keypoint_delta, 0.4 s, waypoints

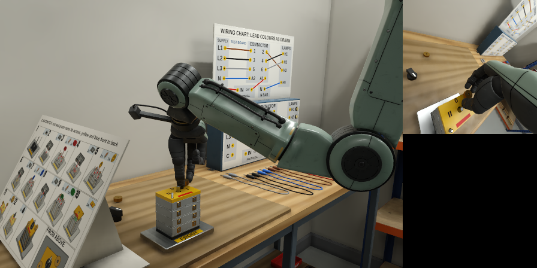R -39 257 768, 1 100 1, 16 -1 99, 26, tips 20 33 149, 31 79 150, 8 78 149, -13 49 74. Base. Camera 399, 0 19 98, 100 -2 0

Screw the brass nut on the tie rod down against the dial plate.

R502500500523501507477501493t500501500i500500500m500501501r500500505 B500500500
